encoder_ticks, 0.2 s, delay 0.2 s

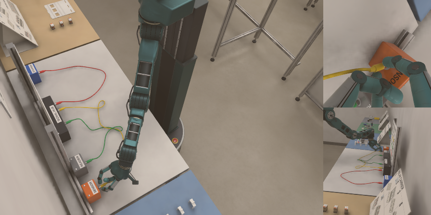R joints -41 49 50 -6 -94 49, 614 338 903, 73 -11 -67, 67 -10 74, 29, tips 0 29 106, 17 10 153, -17 10 152. Torso joints 666. Base. Camera 801 755 2256, -42 -35 -84, -75 65 10
1583,2606,2619,1982,976,2604,29,0,29,106,17,10,153,-17,10,152,666,0,0,2048

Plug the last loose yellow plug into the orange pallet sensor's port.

1574,2578,2676,1998,932,2612,29,0,29,107,18,10,153,-17,10,153,666,0,0,2048
